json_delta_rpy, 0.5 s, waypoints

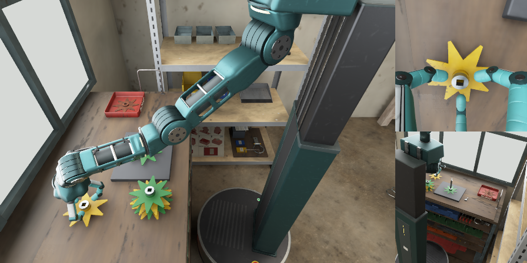R 569 346 842, 0 0 -100, -99 14 0, 50, tips 0 -33 139, 29 17 138, -29 17 139. Base. Camera 118 628 1518, 17 -72 -67, -97 -23 0

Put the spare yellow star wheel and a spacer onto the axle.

{"arm": {"position": {"x": 0.3, "y": 0.0, "z": -17.7}, "rotation": {"roll": 0.1, "pitch": -0.1, "yaw": 0.9}, "grip": 0.24, "thumb": {"thumb_x": 0.0, "thumb_y": 4.4, "thumb_z": -2.0}, "index": {"index_x": -6.8, "index_y": -4.1, "index_z": -2.3}, "middle": {"middle_x": 7.8, "middle_y": -4.6, "middle_z": -1.9}}}
